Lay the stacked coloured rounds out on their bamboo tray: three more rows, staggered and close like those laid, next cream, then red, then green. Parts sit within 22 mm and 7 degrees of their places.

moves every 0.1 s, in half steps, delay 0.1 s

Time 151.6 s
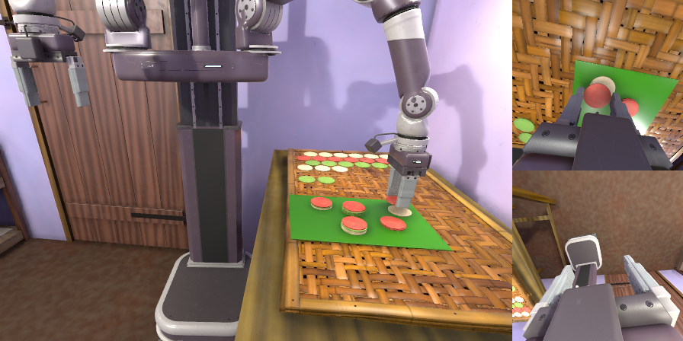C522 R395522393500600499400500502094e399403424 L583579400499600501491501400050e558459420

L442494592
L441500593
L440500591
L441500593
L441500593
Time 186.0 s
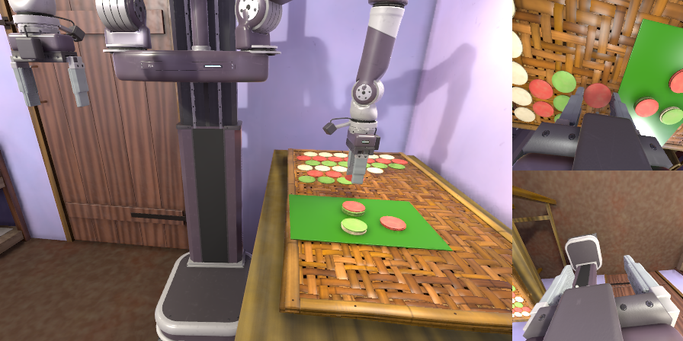C522 R395522393500600499400500502094e399403424 L567576427499600500491500400050e564449427

L529504601
L529512597
L525522588
L516528561
L508530530
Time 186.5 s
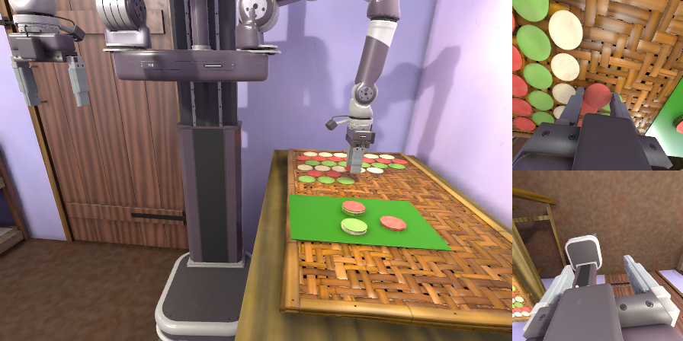C522 R395522393500600499400500502094e399403424 L575580453499600500491499400050e574452452

L503524510
L501514502
hold
hold
hold
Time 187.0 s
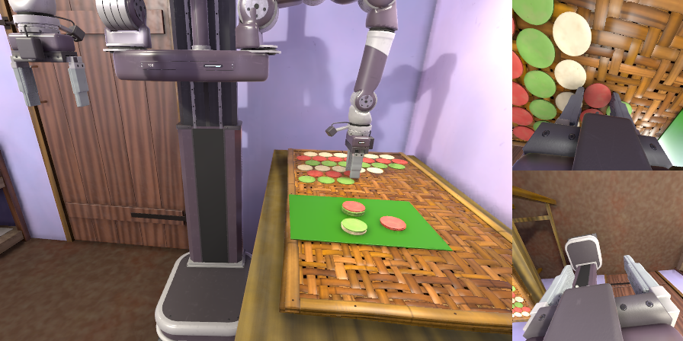C522 R395522393500600499400500502094e399403424 L576585455499600500491500400050e575458455

L498498501499500498505
hold
L496498502500500500500
hold
L496488497
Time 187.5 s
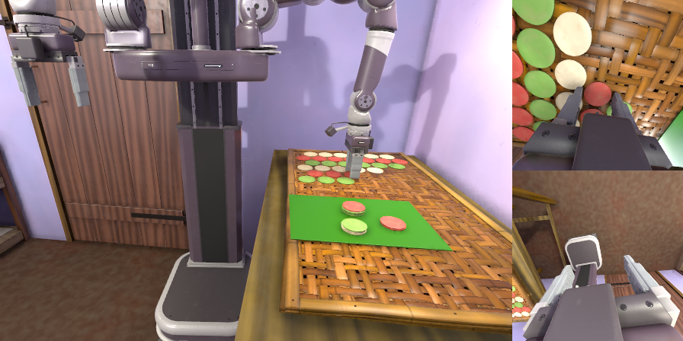C522 R395522393500600499400500502094e399403424 L575585455500600500491500400055e575458455

L497472493
L490464474
L479466443
L473476417500500500504
L470488406
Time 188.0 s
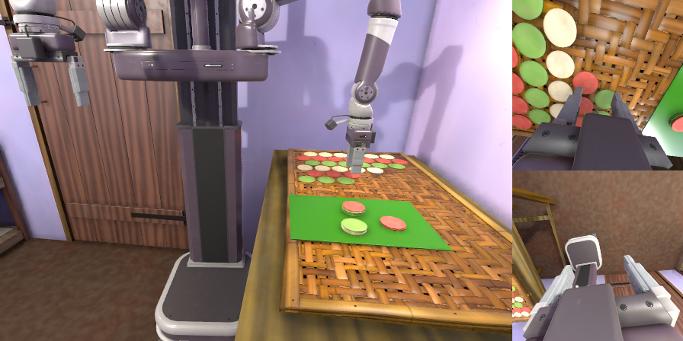C522 R395522393500600499400500502094e399403424 L573578446500600500491500400058e573451448

L468496402
L468498402
L469498404
L469498404
L470496401
